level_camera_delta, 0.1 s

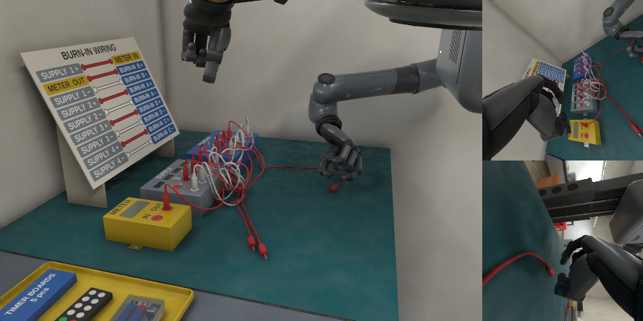R 219 392 929, -41 70 -59, 69 -19 -70, 7, tips 17 29 107, 25 63 109, 6 44 75, -13 40 66. L -57 119 697, -16 99 5, 21 9 -97, 7, tips 17 -30 108, 25 -63 109, 6 -44 75, -13 -40 66. Base. Camera 424, 0 35 94, 100 0 0

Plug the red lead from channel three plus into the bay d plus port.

R500520499500500500501t500500500i500501500m500500500r500500500 L500500500500500500501t500500500i500500500m500500500r500500500 B500500500
